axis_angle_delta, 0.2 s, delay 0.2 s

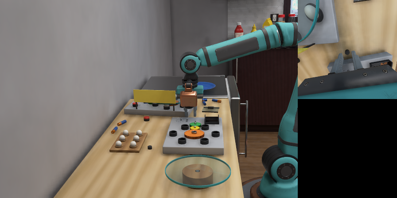R 443 110 897, 0 0 -100, -99 -14 0, 27. Camera 142 1534 1392, 31 -91 -28, -95 -31 -6

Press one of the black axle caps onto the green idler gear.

position: 0.0 0.0 -2.2
